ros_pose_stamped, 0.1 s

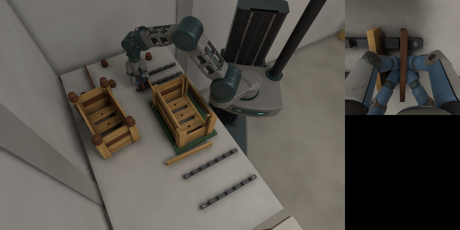R 62 -553 37, 0 0 -100, -15 -99 0, 10, tips 0 -14 156, 17 0 156, 0 15 156, -14 0 155. Base. Camera 809 -260 979, -51 -7 -86, -15 99 1
pose: {position: {x: 0.0621, y: -0.5528, z: 0.0369}, orientation: {x: -0.997, y: 0.074, z: 0.001, w: 0.002}}
gripper: {position: 0.0101}
thumb: {thumb_x: 0.0000, thumb_y: -0.0142, thumb_z: 0.1560}
index: {index_x: 0.0169, index_y: 0.0000, index_z: 0.1561}
middle: {middle_x: 0.0000, middle_y: 0.0149, middle_z: 0.1560}
ring: {ring_x: -0.0140, ring_y: 0.0000, ring_z: 0.1549}
base: {forward: 0.0000, left: 0.0000, turn_left: 0.000}

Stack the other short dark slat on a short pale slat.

pose: {position: {x: 0.0621, y: -0.5530, z: 0.0468}, orientation: {x: -0.997, y: 0.074, z: 0.001, w: 0.002}}
gripper: {position: 0.0000}
thumb: {thumb_x: 0.0000, thumb_y: 0.0084, thumb_z: 0.1419}
index: {index_x: -0.0168, index_y: 0.0000, index_z: 0.1319}
middle: {middle_x: 0.0000, middle_y: -0.0184, middle_z: 0.1322}
ring: {ring_x: 0.0157, ring_y: 0.0000, ring_z: 0.1337}
